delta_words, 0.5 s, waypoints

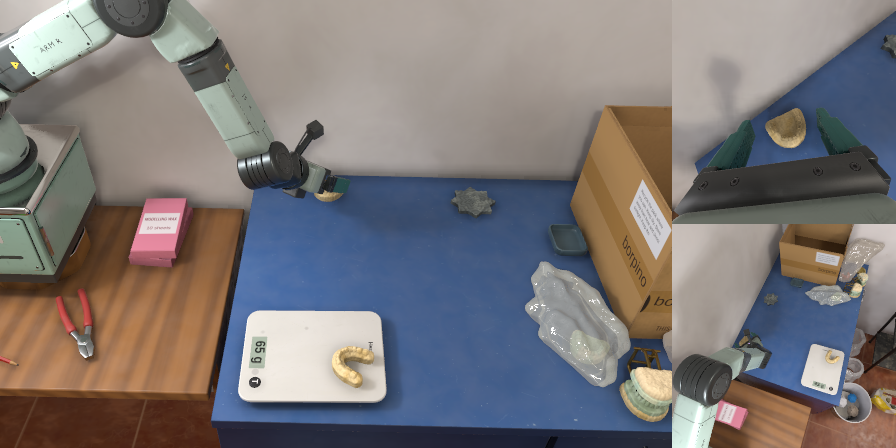R -13 762 985, 44 61 66, 83 0 -55, 87. Camera 809, 1 67 74, 100 -2 0

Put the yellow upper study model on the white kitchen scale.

R right 10 down 26 away 15 tipaway 0
